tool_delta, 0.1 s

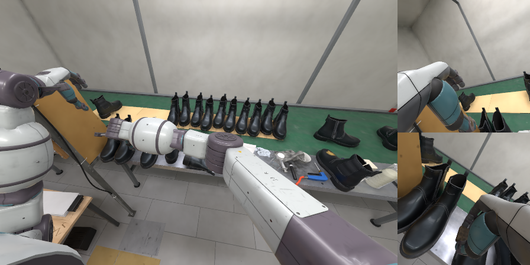R -381 580 545, -9 100 3, -1 -3 100, 23, tips 21 26 153, 23 83 154, 9 56 79. L -474 249 502, -6 85 53, 32 52 -79, 86, tips 21 -4 153, 30 -111 154, 6 -111 154. Base. Head 8 42. Camera 695, 0 67 74, 100 0 0

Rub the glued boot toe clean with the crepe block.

R483486442506500481485t502520496i503481495m500500500 L500500501500500500499t500499500i500500500 B500500500 E500500
